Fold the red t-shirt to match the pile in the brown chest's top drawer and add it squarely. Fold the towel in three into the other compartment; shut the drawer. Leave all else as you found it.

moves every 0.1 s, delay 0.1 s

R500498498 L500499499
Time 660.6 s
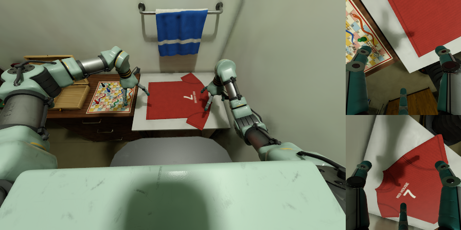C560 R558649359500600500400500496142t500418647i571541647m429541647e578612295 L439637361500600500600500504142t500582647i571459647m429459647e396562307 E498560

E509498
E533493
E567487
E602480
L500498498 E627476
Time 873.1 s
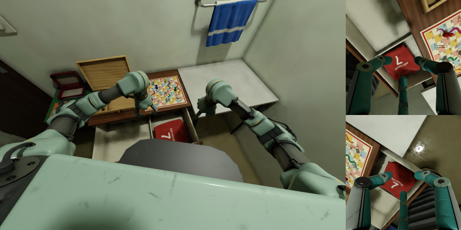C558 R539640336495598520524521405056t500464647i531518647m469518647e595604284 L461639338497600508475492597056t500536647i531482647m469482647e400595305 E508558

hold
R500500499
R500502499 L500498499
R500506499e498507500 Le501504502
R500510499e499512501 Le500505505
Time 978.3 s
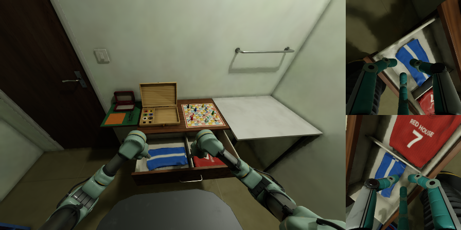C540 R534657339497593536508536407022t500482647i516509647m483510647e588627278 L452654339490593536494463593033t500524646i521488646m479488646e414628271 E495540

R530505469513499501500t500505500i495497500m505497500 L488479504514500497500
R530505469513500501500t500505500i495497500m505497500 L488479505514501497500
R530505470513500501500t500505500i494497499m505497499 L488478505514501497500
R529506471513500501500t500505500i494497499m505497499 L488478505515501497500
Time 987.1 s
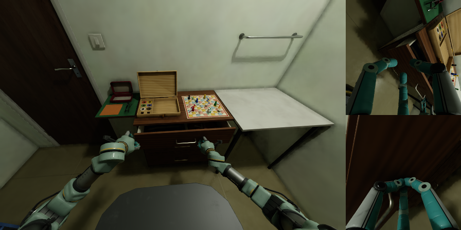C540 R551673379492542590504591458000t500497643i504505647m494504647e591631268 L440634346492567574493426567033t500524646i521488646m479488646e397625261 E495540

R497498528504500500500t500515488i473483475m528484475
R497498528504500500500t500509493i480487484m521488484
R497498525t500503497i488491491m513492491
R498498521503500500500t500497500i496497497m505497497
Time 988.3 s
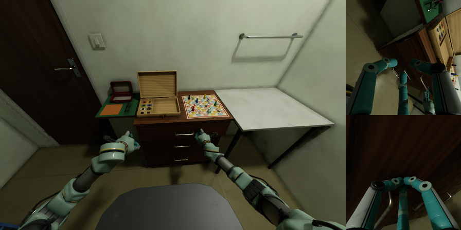C540 R550673397491536593503593464000t500492645i507505648m492504648e579630280 L440634345492567574493426567033t500524646i521488646m479488646e397625261 E495540

Rt500498502m502499499
Rt500509495i482488487m518490487
Rt500520485i468480471m532481471
Rt500528478i461476457m540477458
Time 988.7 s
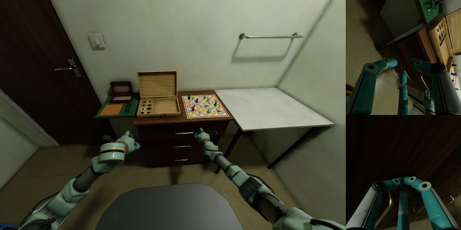C540 R549673399491534593503594466000t500494645i505504647m494503647e577630281 L440634345492567574493426567033t500524646i521488646m479488646e397625261 E495540

Ri462477458m539478459
hold
R499498500t500526480
R499498502
R499498504
R499498506
R499498507t500521484i467480467m534482468
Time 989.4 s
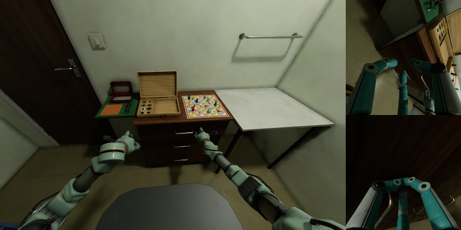C540 R549673400491534593503594466000t500495643i504503646m494503646e577630282 L440634345492567574493426567033t500524646i521488646m479488646e397625261 E495540

R499498507t500515489i473483476m528485477
R500498507t500509494i480487484m521490485
R500498507t500503497i488492491m513494492
R500497507t500497501i497497497m504499498
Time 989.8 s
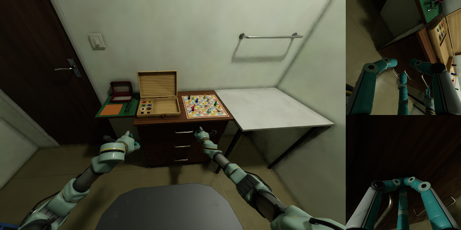C540 R549673402491534593503594466000t500493644i505503647m494502646e575629284 L440634345492567574493426567033t500524646i521488646m479488646e397625261 E495540

R500497507i498497498m503499498
R500497507
R500497506t500510494i482489486m518491486
R500497505t500522485i469482470m532483471
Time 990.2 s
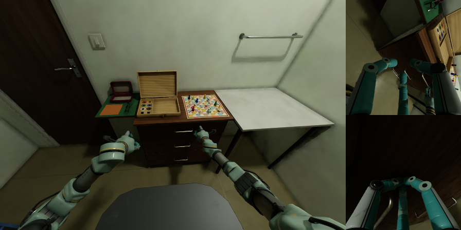C540 R549673404491534593503594466000t500492644i505503646m494502646e574628286 L440634345492567574493426567033t500524646i521488646m479488646e397625261 E495540

R500498504t500528479i463478459m537480460
R500498504t500527481i464479461m537480462
R500498504i464478461
R500498504
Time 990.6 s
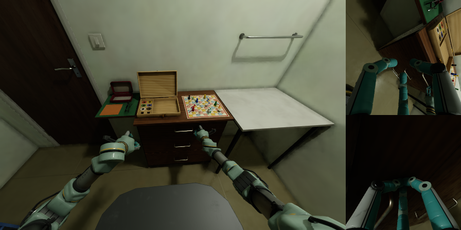C540 R549673405491534593503594466000t500495642i504503645m495502645e573628287 L440634345492567574493426567033t500524646i521488646m479488646e397625261 E495540

Ri463478461
R500498503
R500498499t500526481m538479461
Rt500525481m537479461
Ri464478461m536479461
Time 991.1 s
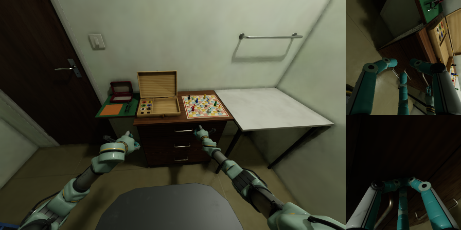C540 R549673406491534593503594466000t500495643i504503646m495502646e572628287 L440634346492567574493426567033t500524646i521488646m479488646e397625261 E495540

Rt500524480i465479460m536480461
hold
Rt500523480i466479460m535481461
R501497498t500518484i470481466m531483467 Lt500508500i507496500m492496500
R502497493t500496497i493493488m509496489 Lt500517500i514491500m485492500
R503497487500501499500t500469504i527513502m474516502 Lt500522500i519489500m480489500
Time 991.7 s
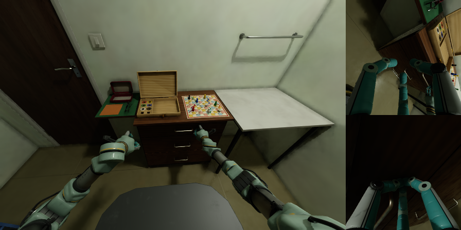C540 R549673405491534594503594466000t500493641i504502645m494501644e573628286 L440634345492567574493426567041t500529646i524486646m476486647e397625261 E495540

R503497483t500457504i540522503m461524503
R502497482t500463504i538522505m462523505 Lm492495500
R502496482499500500500t500480501m479513501
R502497482i508506499
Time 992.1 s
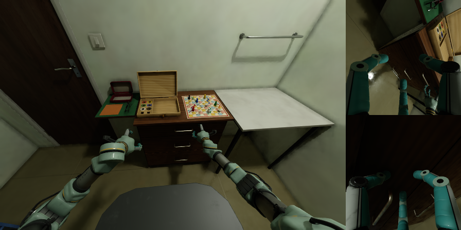C540 R550672401492534594504594466078t500451646i540521647m459522648e577629282 L440634345492567574493426567079t500548646i541477646m459477647e397625261 E495540

R502497482t500500501i501502499m499501499
R502494479499500500500
R501489474497500500500t500502500i499500500m501500500
R501482469495500499500t500502500i499500500m501500500
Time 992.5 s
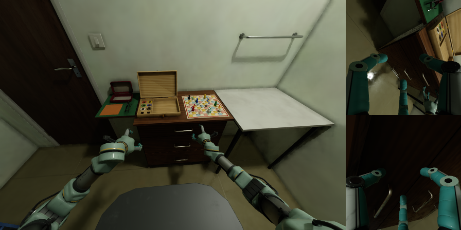C540 R550672395492536593503593464084t500449646i544524646m456525647e583630278 L440634345492567574493426567080t500548646i541476646m459476647e397625261 E495540

R500479465493500499500
R500477462492500499500i499500500
R499477462492500499500i499500500
R499477462492500499500
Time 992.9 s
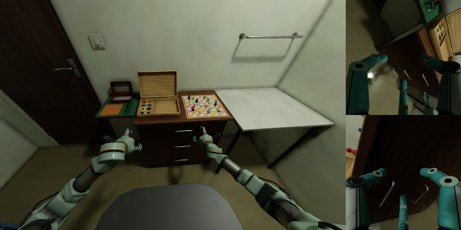C540 R550666385493542590504591458082t500451646i543524647m457525647e594627273 L440634345492567574493426567080t500548646i541476646m459476647e397625261 E495540

R499476463493500500500t500501500i499500500m501499500
R499475465493500500500
R498474468493499500500
R496471473493499499500m501500500
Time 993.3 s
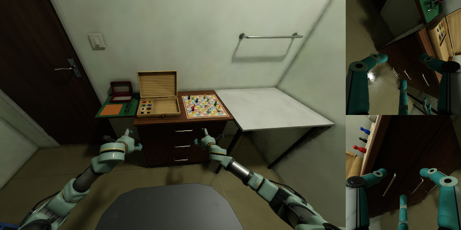C540 R550659374493549587504587451081t500452646i542524647m458524647e601624269 L440634345492567574494426567080t500548646i541476646m459476647e397625261 E495540

R494470475493499499500e509493500
R493469477493500499500
R493469478494500499500
R493469478494500499500
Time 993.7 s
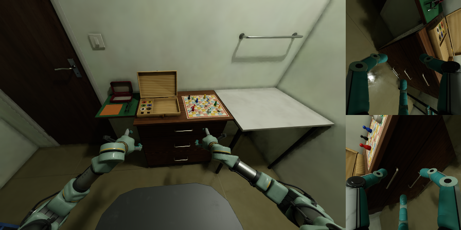C540 R549651366493555583505583445081t500452646i542524647m458524647e604622269 L440634345492567574494426567080t500548646i541476646m459476647e397625261 E495540

R494468478494500499500
R494468478493500499500
R493468478493500499500
R494473481494500499500
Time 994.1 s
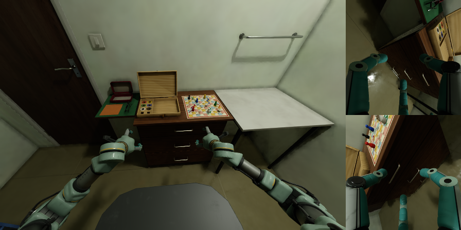C540 R547642360493561579506580440081t500452646i542524647m458524647e605621271 L440634345492567574494426567080t500548646i541476646m459476647e397625261 E495540

R496481487
R498490493
hold
hold
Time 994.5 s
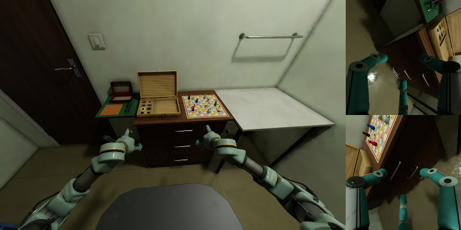C540 R546636356494564577507577436081t500452646i542524647m458524647e604620273 L440634345492567574493426567080t500548646i541476646m459476647e397625261 E495540

hold
hold
hold
hold
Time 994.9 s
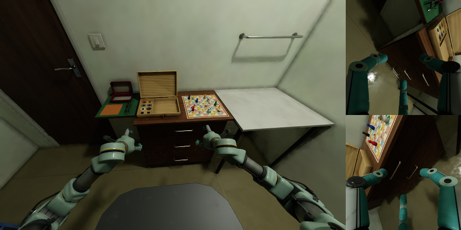C540 R546636356494564577507577436081t500452646i542524647m458524647e604620273 L440634345492567574493426567080t500548646i541476646m459476647e397625261 E495540

hold
hold
hold
hold
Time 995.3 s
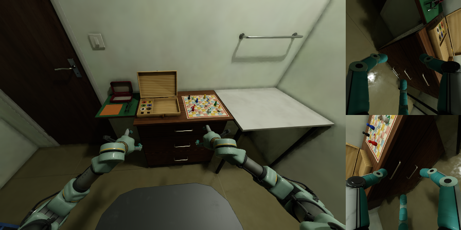C540 R546636356494564577506577436081t500452646i542524647m458524647e604620273 L440634345492567574493426567080t500548646i541476646m459476647e397625261 E495540

done
